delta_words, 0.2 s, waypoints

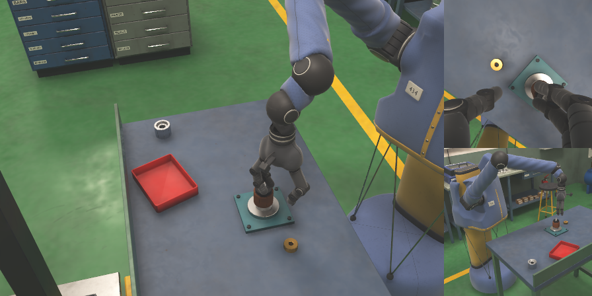R 106 881 833, 0 100 0, -77 0 64, 53, tips 0 -38 177, 15 37 178, -15 37 178. Base. Camera 1886, -3 66 75, 100 5 0

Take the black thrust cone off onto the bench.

R left 22 away 42 tipaway 0 open 1t500500500i500500500m500500500 B500500500
